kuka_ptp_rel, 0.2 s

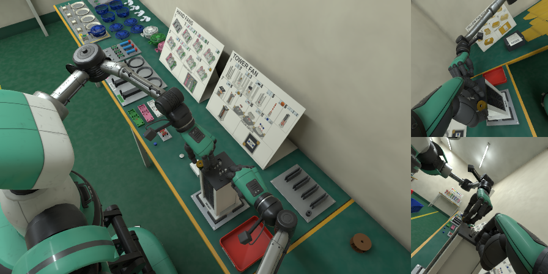R joints 73 64 -73 90 164 -64 -92, 482 -143 239, 0 72 -70, 0 70 72, 0, tips 21 44 80, 17 50 125, 6 43 75, -10 40 66, -22 39 59. L joints 108 32 -91 107 97 -56 5, 432 -61 257, 0 1 -100, -33 95 1, 27, tips 16 -26 124, 25 -69 125, 7 -68 125, -10 -43 56, -22 -41 51. Torso joints 247. Base. Camera 214 -474 985, 31 53 -79, 84 -55 -4

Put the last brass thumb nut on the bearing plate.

R: SET_index({index_x 0.5, index_y -1.2, index_z -0.6})
L: PTP_REL {A1 4.72, A2 -1.33, A3 -3.78, A4 4.66, A5 -13.63, A6 -2.76, A7 31.05}
L: GRIP(27.8)
L: SET_index({index_x -1.0, index_y -0.1, index_z 0.0})
L: SET_ring({ring_x 0.3, ring_y 0.9, ring_z 1.9})
L: SET_little({little_x 0.3, little_y 1.0, little_z 1.5})
